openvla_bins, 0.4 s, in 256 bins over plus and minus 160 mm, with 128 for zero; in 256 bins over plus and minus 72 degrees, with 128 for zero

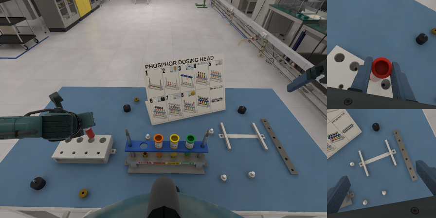R 400 -51 401, 9 27 96, 99 12 -12, 110. L -300 47 575, -21 3 98, 95 -22 21, 31. Base. Head 0 45. Camera 610, 0 -71 -70

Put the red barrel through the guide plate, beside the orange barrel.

128 128 128 128 128 128 255 190 111 99 128 135 135 1 128 128 128 128 128
